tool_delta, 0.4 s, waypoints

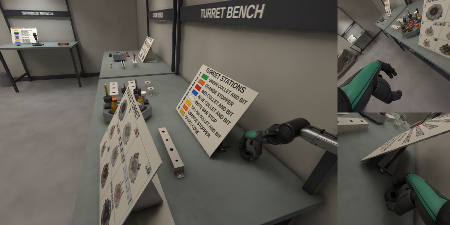R 326 465 488, 0 100 0, -29 0 96, 34, tips 16 22 124, 24 72 125, 6 71 125, -10 40 62, -21 39 56. L -459 233 237, -2 100 -2, 16 -2 -99, 43, tips 15 -17 125, 24 -76 125, 6 -76 125, -10 -41 66, -22 -39 59. Base. Head -8 22. Camera 490, 1 50 87, 100 -2 0

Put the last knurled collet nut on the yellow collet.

R529452430500500489485t501518496i499490498m500490497r500500496l500501497 L500500500t500500500m500500500r500500500l501500500
